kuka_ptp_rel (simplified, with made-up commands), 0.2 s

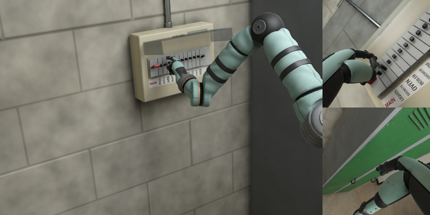R joints 153 39 -79 80 -108 125 -148, 278 46 1582, 0 0 -100, 100 0 0, 81, tips 13 -10 103, 18 89 104, 3 90 105. L joints 140 55 134 106 146 87 -1, 380 709 1406, 66 66 -37, -26 -26 -93, 0, tips 28 -66 79, 25 -92 102, 4 -34 54. Torso joints 420. Camera -1021 362 1803, 91 25 -34, 24 -97 -7

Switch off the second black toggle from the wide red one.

R: PTP_REL {A1 0.03, A2 -0.14, A3 -0.02, A4 -0.12, A5 -0.01, A6 0.00, A7 -0.01}
L: PTP_REL {A1 -1.50, A2 1.92, A3 1.59, A4 -2.80, A5 0.20, A6 -1.83, A7 0.15}
